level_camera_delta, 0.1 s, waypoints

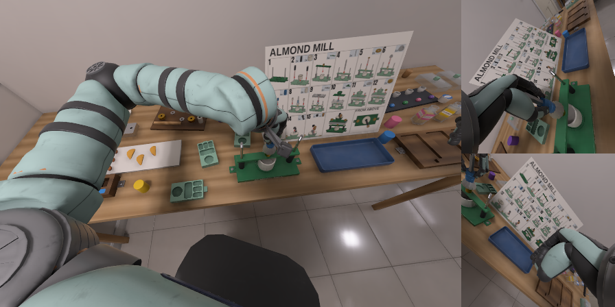R 385 238 166, 0 100 -2, -11 2 99, 0, tips 18 37 68, 14 41 104, 5 37 62. L 87 315 250, 2 100 3, -64 4 -76, 14, tips 13 -28 104, 20 -54 105, 6 -54 105. Base. Head 17 46. Camera 469, -5 84 55, 100 6 0

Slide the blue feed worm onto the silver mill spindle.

R500500500t500501500i500501500m500500500 L500500500500499500498t500501500i500499500m500499500 B500499499 E499499
